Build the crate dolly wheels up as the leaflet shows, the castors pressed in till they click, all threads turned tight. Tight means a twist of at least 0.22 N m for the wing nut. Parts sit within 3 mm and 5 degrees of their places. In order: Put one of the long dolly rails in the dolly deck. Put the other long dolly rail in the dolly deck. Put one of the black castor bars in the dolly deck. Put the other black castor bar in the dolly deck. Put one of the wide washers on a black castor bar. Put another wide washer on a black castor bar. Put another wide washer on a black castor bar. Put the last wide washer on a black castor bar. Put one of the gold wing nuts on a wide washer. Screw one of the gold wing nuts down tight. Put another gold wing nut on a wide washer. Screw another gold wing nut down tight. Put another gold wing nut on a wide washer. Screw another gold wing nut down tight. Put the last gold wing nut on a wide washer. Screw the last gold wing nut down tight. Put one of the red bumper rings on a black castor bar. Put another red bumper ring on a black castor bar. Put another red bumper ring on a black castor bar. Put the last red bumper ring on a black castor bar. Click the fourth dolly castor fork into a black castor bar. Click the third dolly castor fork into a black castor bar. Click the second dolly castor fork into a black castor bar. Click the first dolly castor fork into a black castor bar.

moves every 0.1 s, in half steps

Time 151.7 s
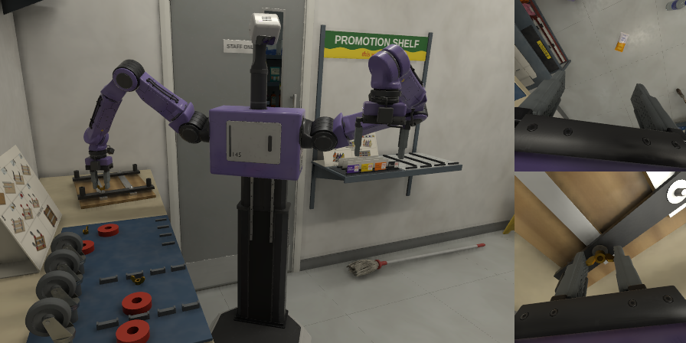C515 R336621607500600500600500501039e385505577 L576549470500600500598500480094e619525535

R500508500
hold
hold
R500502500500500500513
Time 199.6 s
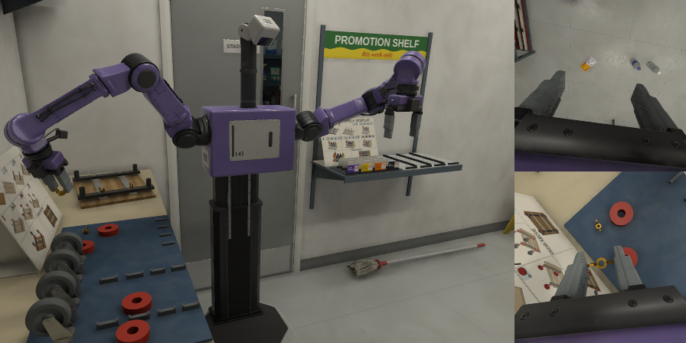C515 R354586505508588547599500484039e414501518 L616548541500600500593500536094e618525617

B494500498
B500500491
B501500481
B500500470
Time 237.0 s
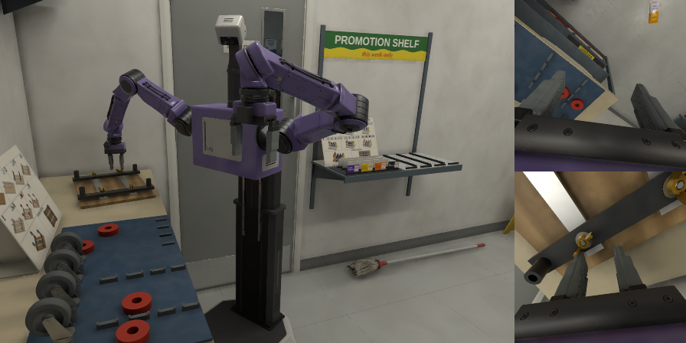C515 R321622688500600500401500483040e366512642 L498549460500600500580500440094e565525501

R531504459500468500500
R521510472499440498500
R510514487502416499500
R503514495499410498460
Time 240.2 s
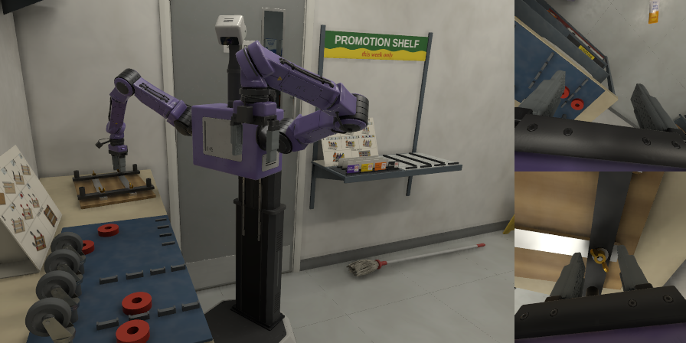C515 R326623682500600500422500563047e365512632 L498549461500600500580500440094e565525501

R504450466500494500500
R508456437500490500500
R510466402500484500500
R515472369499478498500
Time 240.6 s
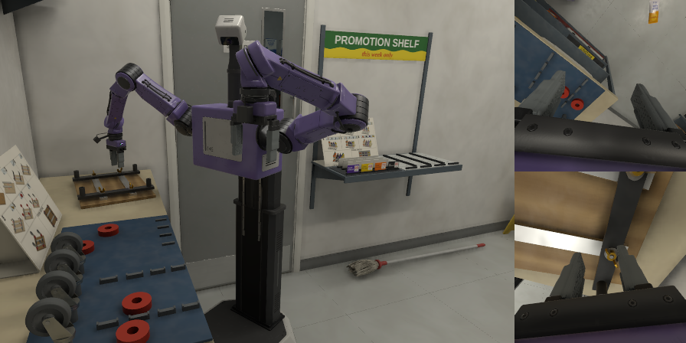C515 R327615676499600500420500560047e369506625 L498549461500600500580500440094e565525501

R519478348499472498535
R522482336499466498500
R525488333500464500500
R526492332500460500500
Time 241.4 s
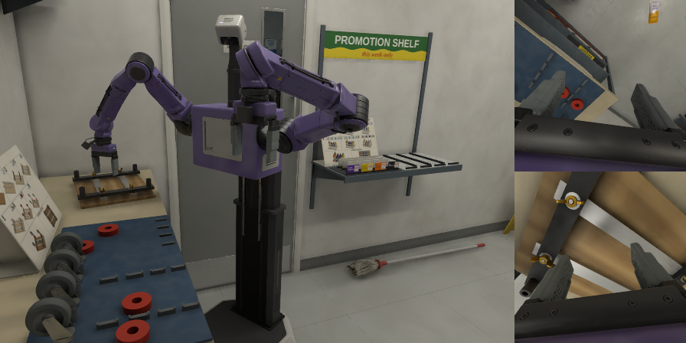C515 R335611623499600500403499524082e390497597 L498549461500600500580500440094e565525501

R545498333499454498500
R549500335499452498500
R553500336499452498500
R556502337499452498500e565500466
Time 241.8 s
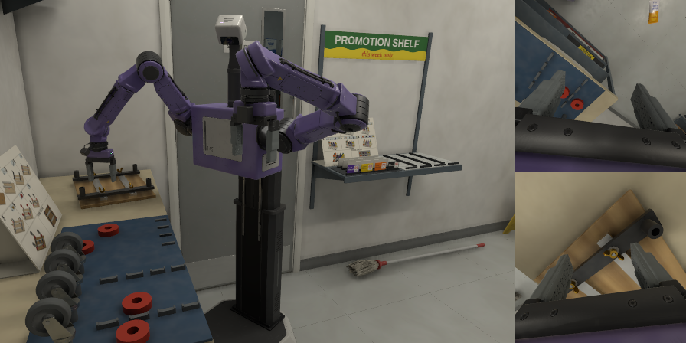C515 R342610597500600501400500498082e402497588 L498549461500600500580500440094e565525501

R560502339499454498500e550494483
R564504340499456498500e533490499
R567504341497458500500e519490505
R570504341497458500500e511496501
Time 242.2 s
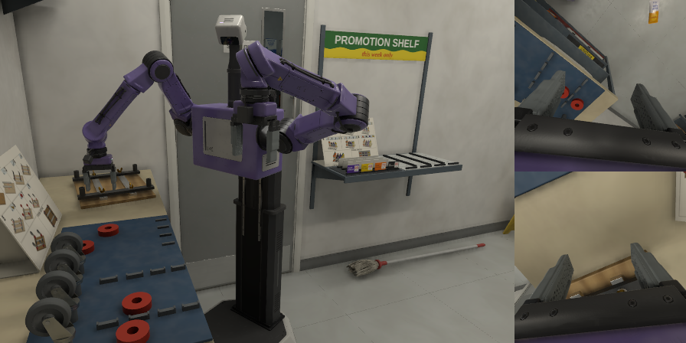C515 R352611572500600501403500474082e409496586 L498549460500600500580500440094e565525501

R572506341497460500500e505504493
R575506342497462500500e500512487
R577510348497466500500e491518482
R574514356497470500500e484526477
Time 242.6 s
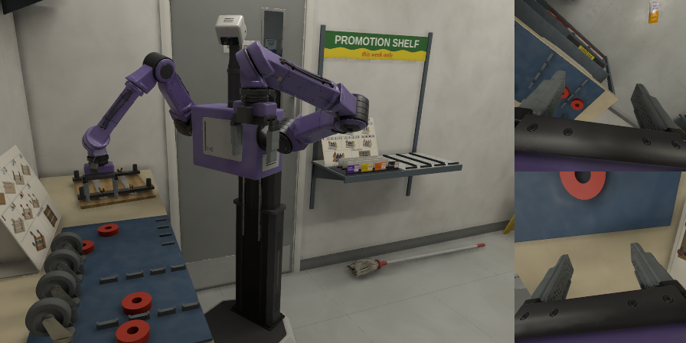C515 R364612548500600501411500454082e410498584 L498549461500600500580500440094e565525501

R566520375497476500500e483530473
R552526399497482500500e482534471
R537530429499488498500e481532474
R520534458
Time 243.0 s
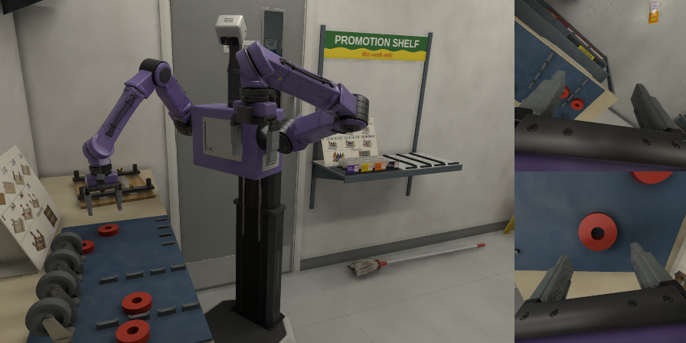C515 R372615531500600501417500445082e408503579 L498549460500600500580500440094e565525501

R511530481
R503520495
hold
hold
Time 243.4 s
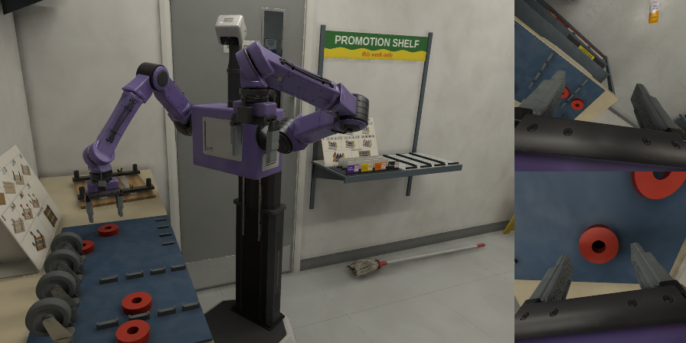C515 R374620528500600501418501443082e406505577 L498549460500600500580500440094e565525501

hold
R501510502
R501524502
R503540503
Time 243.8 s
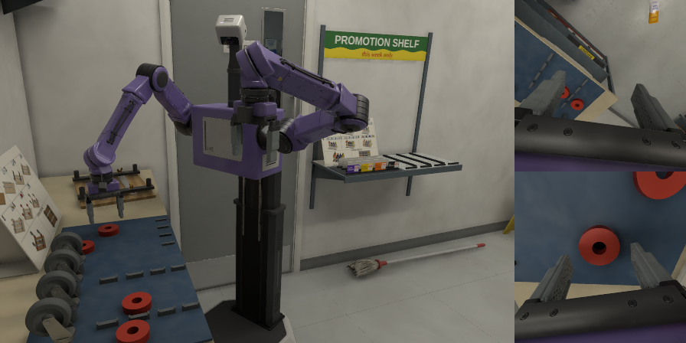C515 R374621528500600500418501443082e406506577 L498549461500600500580500440094e565525501

R501550502
R501550502498498501500
R501546502
R501536502
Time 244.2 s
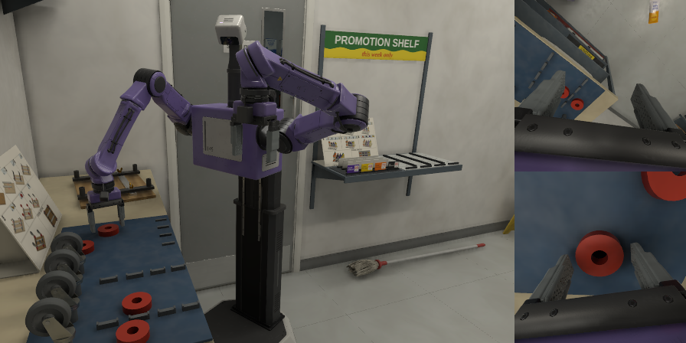C515 R374630528500600500418500443082e404510574 L498549460500600500580500440094e565525501

R501528502
hold
R500508500
hold
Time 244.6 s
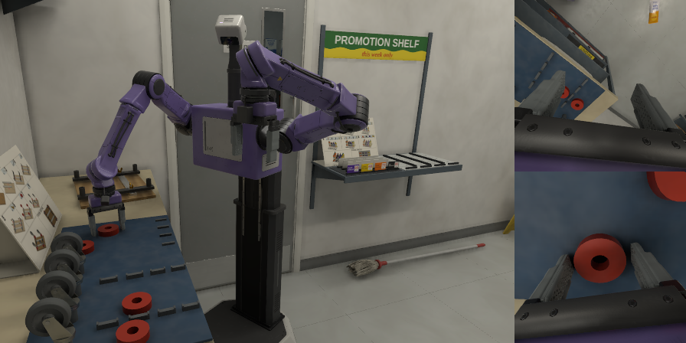C515 R375632528500600500418500442082e404512573 L498549461500600500580500440094e565525501

R500500500500500500460
R500500500500500500460
R500500500500500500460
R500500500500502500490
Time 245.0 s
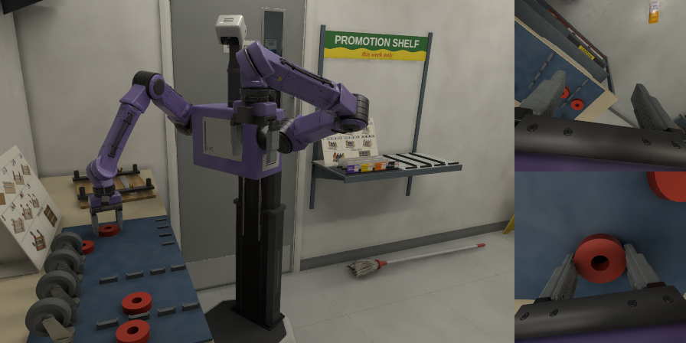C515 R375632528500600500418500442065e404512573 L498549461500600500580500440094e565525501

R500500500500502500490
R500500500500500500490
hold
hold
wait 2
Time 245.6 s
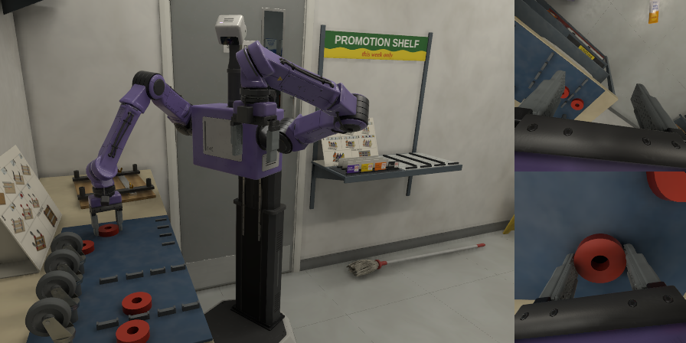C515 R375632528500600500418500443065e404512573 L498549461500600500580500440094e565525501

hold
R500484500
R497466503
R493442511
R486426524
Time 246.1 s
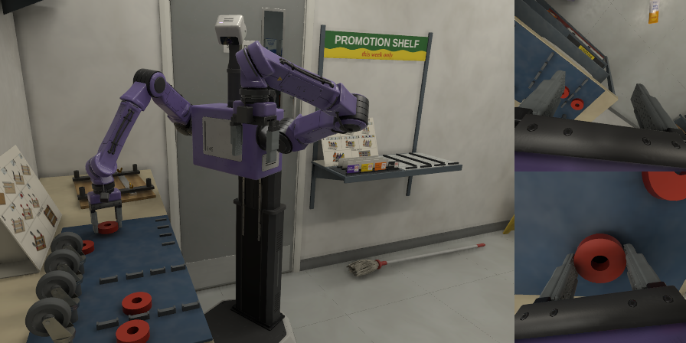C515 R374628528500600500418500443065e405510574 L498549460500600500580500440094e565525501

R475420549500498500500
R461420573
R442428601
R432438622502496499500
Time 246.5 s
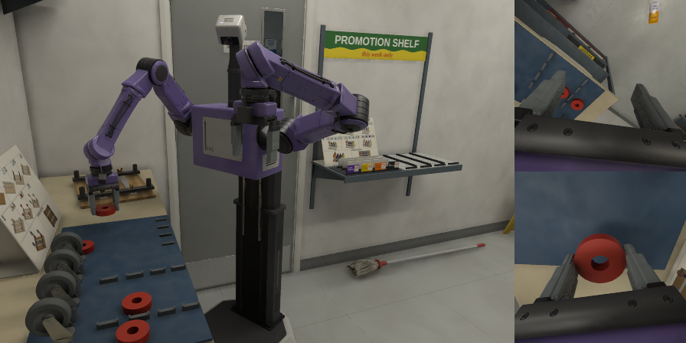C515 R369616538499600499419499442065e404499584 L498549460500600500580500440094e565525501

R424450638e464448596
R423460647502494499500e461454598
R424468654e464462599
R426476657501494502500e467470596
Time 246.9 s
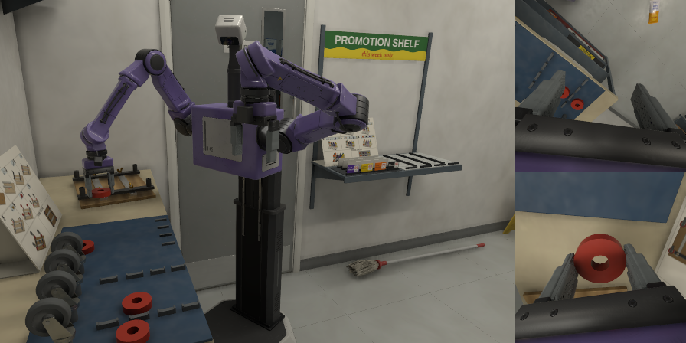C515 R357608560500600499420499440065e398492599 L498549461500600500580500440094e565525501

R430482659e470476596
R435486661503494500500
R440490664503494500500
R444494666503494500500
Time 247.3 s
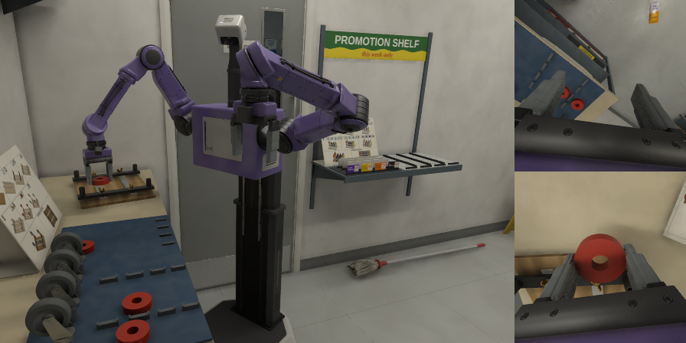C515 R346606585500600499422499437065e394488615 L498549461500600500580500440094e565525501

R449496670503494500500
R456498672502494499500e493498565
R463500674e499498540
R469500674503494500500e499500518
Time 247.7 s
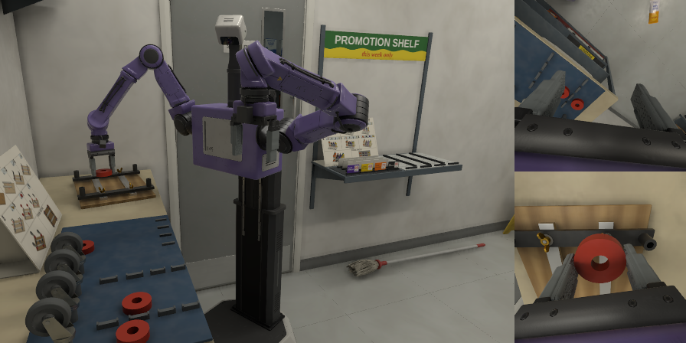C515 R339605608500600499424500435065e392487627 L498549461500600500580500440094e565525501

R474500675e493502508
R480500676501494502500e487508506
R485500676501494502500e478512505
R491500677e470518504
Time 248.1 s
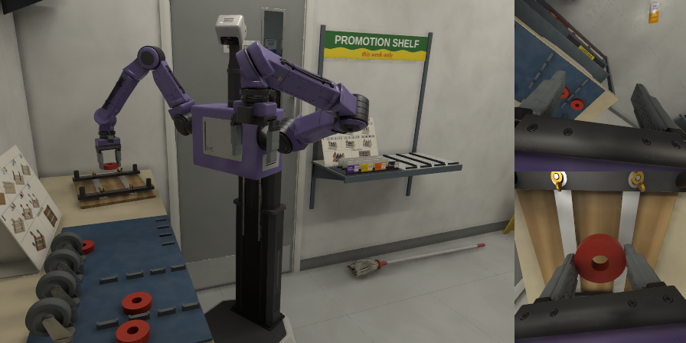C515 R335606638501600498426499433065e390488630 L498549460500600500580500440094e565525501

R495498679504496502500e463524505
R501500679503496500500e454530509
R504500680503496500500e446538513
R507500677503494500500e440546518
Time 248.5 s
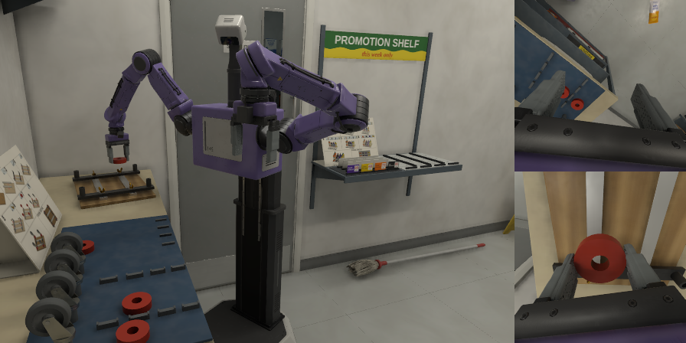C515 R335606662500600499427499431065e384492632 L498549461500600500580500440094e565525501

R509500667e439552523
R511500653e445552531
R509502626e454546532
R508506596501498502500e468538534
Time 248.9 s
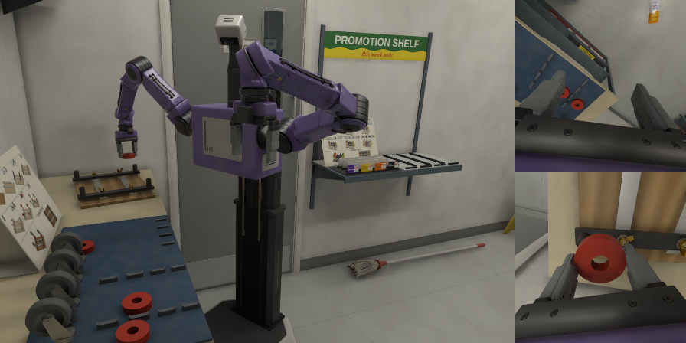C515 R336606691501600499429500430065e375500637 L498549461500600500580500440094e565525501

R505512560
R502518532
R500516513
R501510504
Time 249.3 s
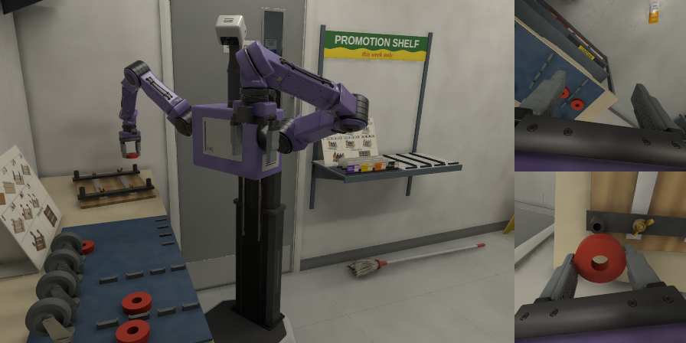C515 R337609698500600499429499429065e372504640 L498549461500600500580500440094e565525501

hold
hold
hold
hold
R507504492
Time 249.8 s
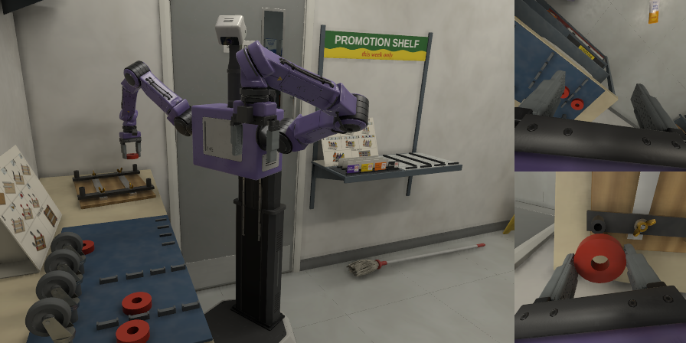C515 R337609698500600499429499429065e372504641 L498549461500600500580500440094e565525501

R513508482
R525514470
R530520463
R528526467
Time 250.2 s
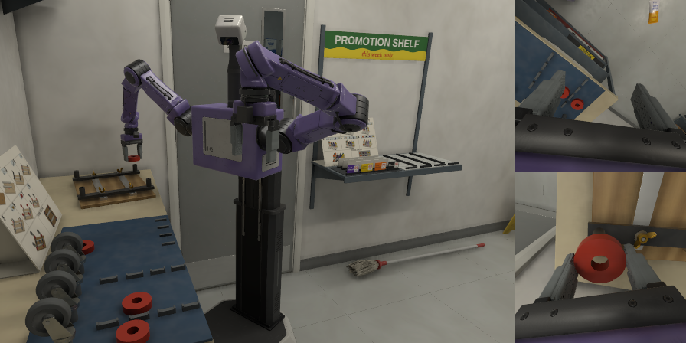C515 R341612694500600499429499429065e373503639 L498549461500600500580500440094e565525501

R518528478
R510526490
R505524496
R502520499
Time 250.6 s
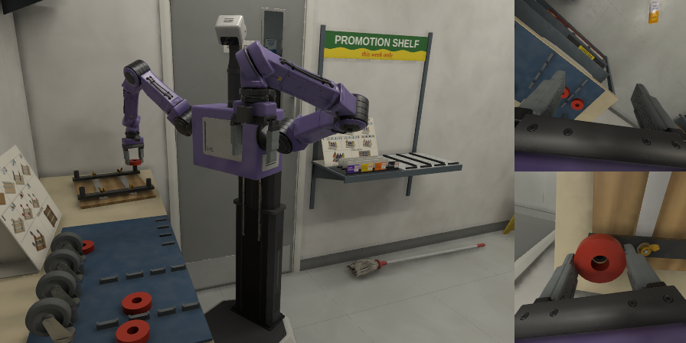C515 R342616692500600499429499429065e372503639 L498549461500600500580500440094e565525501

R500516500
hold
R500504500
hold
hold
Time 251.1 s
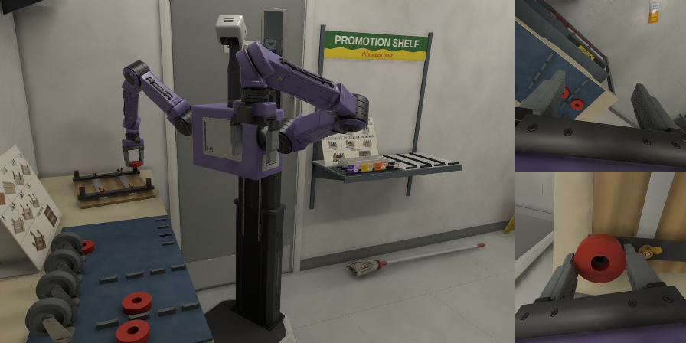C515 R342618692500600499429499429065e372504640 L498549461500600500580500440094e565525501

hold
R500512500
R502524499
R502534499
R500536500
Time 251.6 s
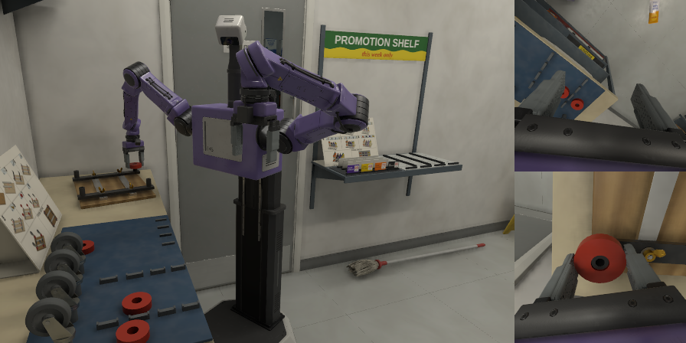C515 R343620692500600499429499429065e371505641 L498549461500600500580500440094e565525501

R500530500
R500522500
hold
R500504500501500502515
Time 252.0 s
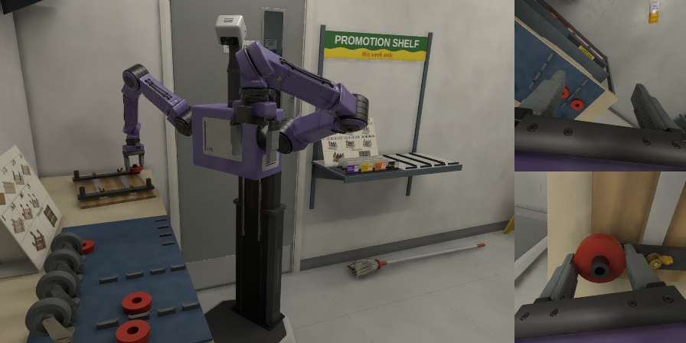C515 R342625692500600499429499429065e370507643 L498549461500600500580500440094e565525501

hold
hold
hold
R500498500
R502484499
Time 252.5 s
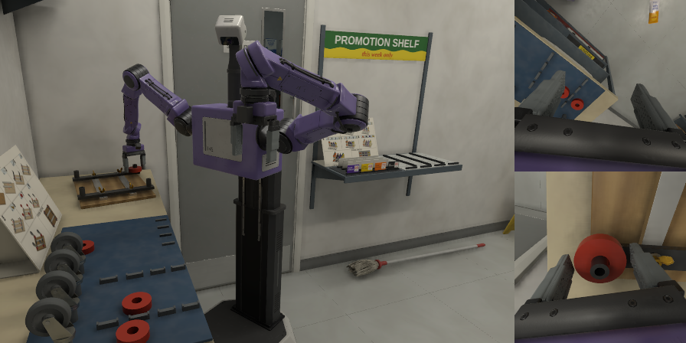C515 R342625692499600500429499429080e370507643 L498549461500600500580500440094e565525501

R500466497
R499446483
R495434463500502500500
R492436424
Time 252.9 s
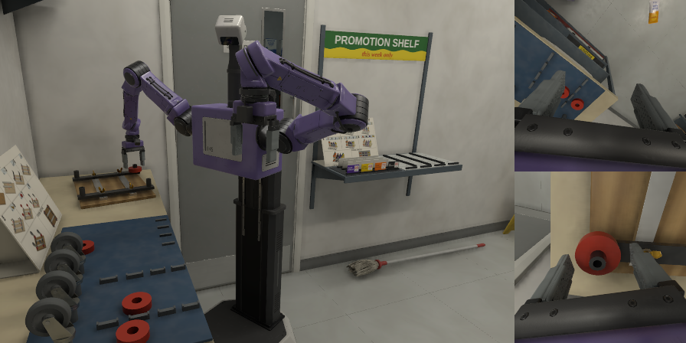C515 R342619691499600500429499429080e372503639 L498549461500600500580500440094e565525501

R488446389500504497503
R485464358e533468391
R484480340499504498500e535478384
R487492331e539484386
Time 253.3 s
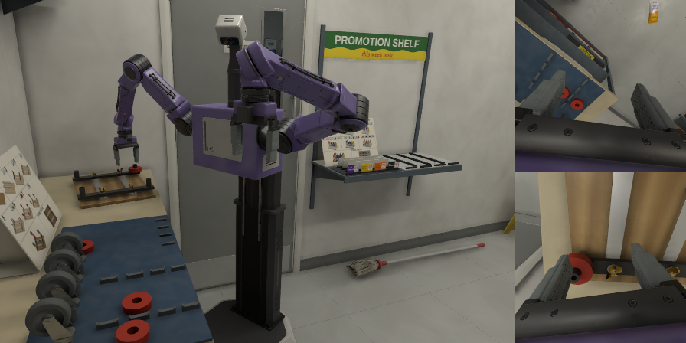C515 R340611670500600500428500431083e378498623 L498549461500600500580500440094e565525501

R487498328500504500500e544490392
R489500327e548494397
R490500325499504498500e552500402
R495500324497504500500e555504406
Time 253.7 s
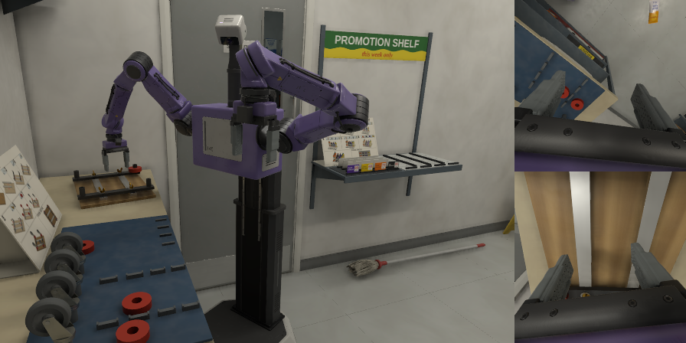C515 R338610643500600501427500432083e385496605 L498549461500600500580500440094e565525501

R499502324497504500500
R502502324497506500500
R507502324
R510500325499506498500
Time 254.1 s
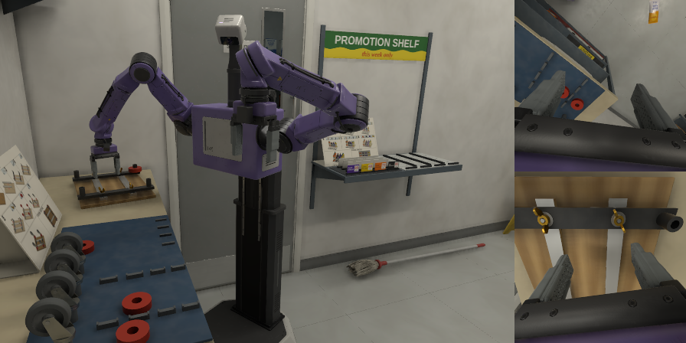C515 R338610616500600501425500434083e394498591 L498549461500600500580500440094e565525501

R513500325
R517500324497506500500e557516449
R523500325e541504475
R529500325497506500500e523494494
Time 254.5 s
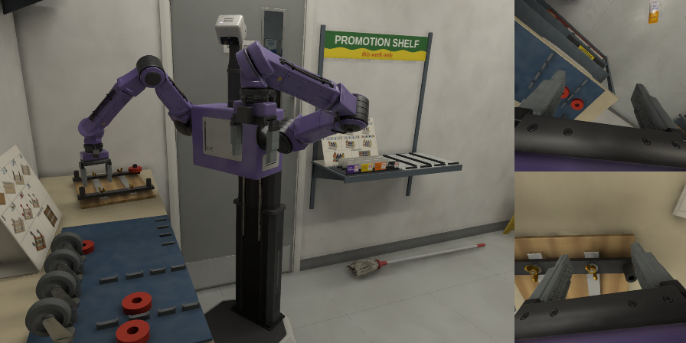C515 R340611588500600501423500436083e404501582 L498549460500600500580500440094e565525501

R531500326e511494501
R534498326498506501500e503500500
R537498326e499508493
R541498328498504501500e496516485
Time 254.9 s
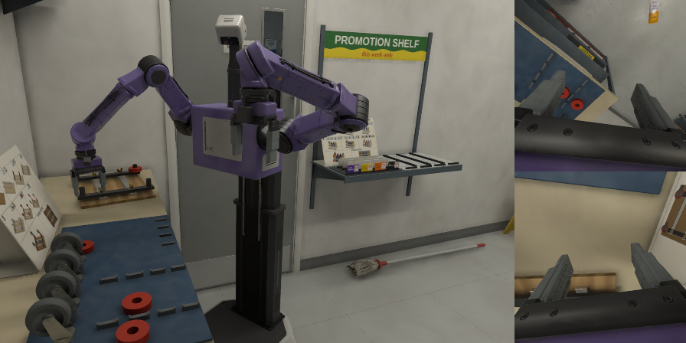C515 R346611561500600501421501439083e405501582 L498549461500600500580500440094e565525501

R545498330497504500500e492524478
R549500332497504500500e487532474
R552500332497504500500e485540471
R555500335497504500500e481550467
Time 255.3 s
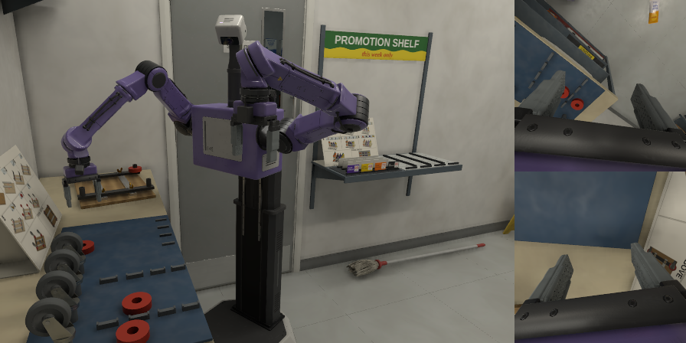C515 R352611538500600501420501440083e404505578 L498549460500600500580500440094e565525501

R556502337497504500500e482562458
R557508341e482574455
R554516351498504501500e483588450
R545528374
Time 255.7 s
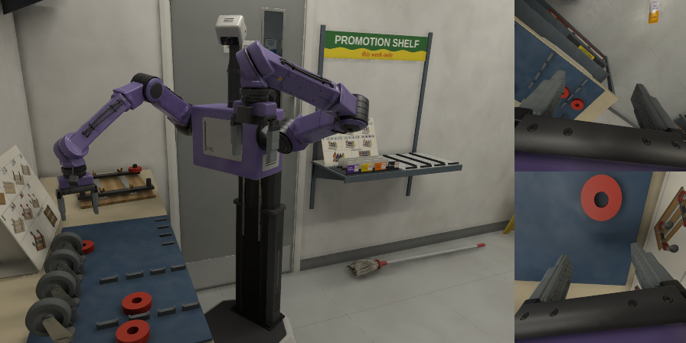C515 R361611512500600501419501441083e401516571 L498549461500600500580500440094e565525501

R533538404
R519544441497502500500
R512542470
R504530489
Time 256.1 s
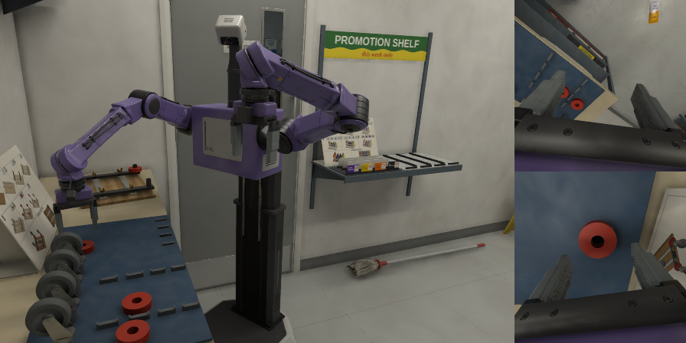C515 R366618497500600501418500443083e401529565 L498549460500600500580500440094e565525501

hold
hold
hold
hold
